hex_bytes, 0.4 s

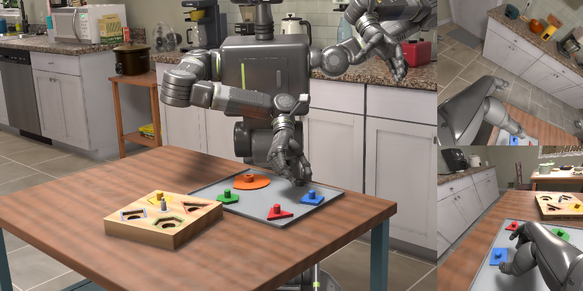R 185 523 1437, 46 77 -45, -70 0 -71, 37, tips 15 11 124, 15 82 126, 6 44 74, -10 40 66, -21 39 59. L 407 255 1505, -42 53 -73, -90 -36 25, 96, tips 15 12 123, 21 -106 124, 4 -106 125, -13 -107 122, -28 -104 102. Base. Camera 595, -2 29 96, 100 6 0

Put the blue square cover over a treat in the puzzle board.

7FF7FA863800800800A948008387FF8007D7800800800800800800800800800800800800800800800800000800800800800800800800800800800800800800800800800800800
